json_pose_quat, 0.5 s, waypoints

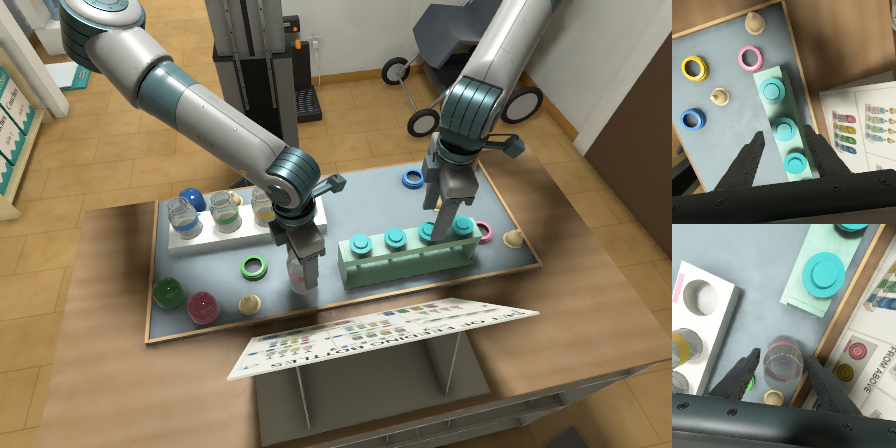R 673 99 83, -1 0 -100, 94 35 -1, 76. L 642 363 157, 0 0 -100, 100 -5 0, 64. Base. Camera 1077 115 764, -59 8 -80, 12 99 1
{"right": {"position": [0.673, 0.099, 0.083], "rotation": [0.004, -0.570, -0.821, 0.003], "gripper": 0.076}, "left": {"position": [0.642, 0.363, 0.157], "rotation": [0.001, -0.726, -0.688, 0.000], "gripper": 0.064}, "base": [0.000, 0.000, 0.000]}

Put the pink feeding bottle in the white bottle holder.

{"right": {"position": [0.673, 0.099, 0.071], "rotation": [-0.001, -0.570, -0.821, 0.000], "gripper": 0.036}}
